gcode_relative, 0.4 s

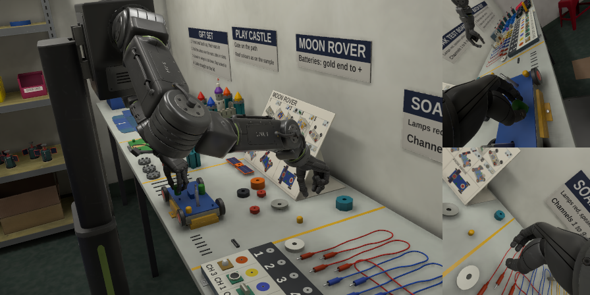R 406 -361 962, 0 0 -100, 99 17 0, 21, tips 12 22 104, 20 56 105, 6 56 105, -8 34 55, -18 33 50. L 150 2 888, 0 0 -100, -50 87 0, 15, tips 12 -25 104, 20 -52 106, 5 -53 105, -8 -36 47, -18 -35 43. Base. Camera -120 -1171 1451, 32 88 -35, 92 -38 -9

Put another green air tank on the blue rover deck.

T2 G91 G1 X1.4 Y-6.2 Z-11.2 A-1.4 B1.5 C0.0 S0.0
